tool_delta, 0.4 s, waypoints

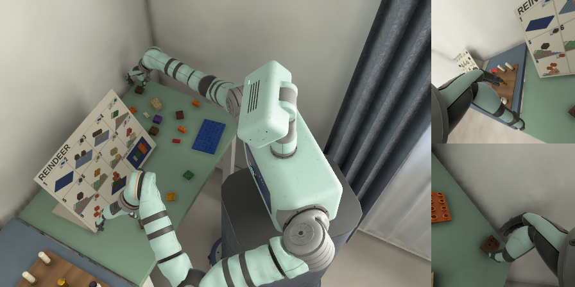R -347 1259 1229, 0 100 0, -94 0 33, 44, tips 13 11 104, 18 67 105, 3 67 105. L -288 1073 494, 0 100 0, 95 0 30, 81, tips 13 10 103, 18 -89 104, 3 -89 105. Base. Camera 1303, 0 81 58, 100 0 0

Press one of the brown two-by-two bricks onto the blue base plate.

R498501526500500499500t500500500i500500500m500500501 L501501500 B500500500
